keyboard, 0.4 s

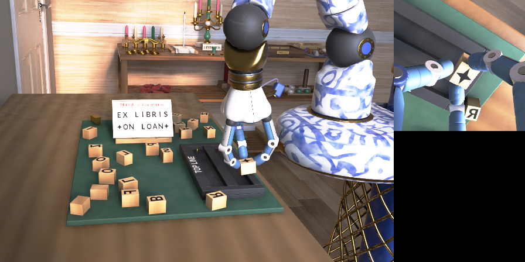R 108 302 754, 9 99 13, 20 11 -97, 24, tips 0 -16 143, 20 7 145, -21 8 145. Base. Camera 377, 1 32 95, 100 -5 0

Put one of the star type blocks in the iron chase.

> f3 s1 x15
